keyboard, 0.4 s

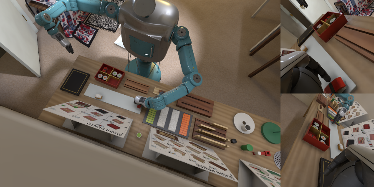R -435 832 654, 0 100 0, 72 0 -69, 16, tips 15 25 125, 15 68 125, 7 43 74. L 59 931 307, 0 100 0, 92 0 -40, 19, tips 15 -23 125, 15 -70 126, 6 -44 74. Base. Camera 969, 6 92 38, 100 -7 0

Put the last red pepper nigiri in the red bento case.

R> x1 L> x11 thumb 0 -3 -1 index 0 4 -1
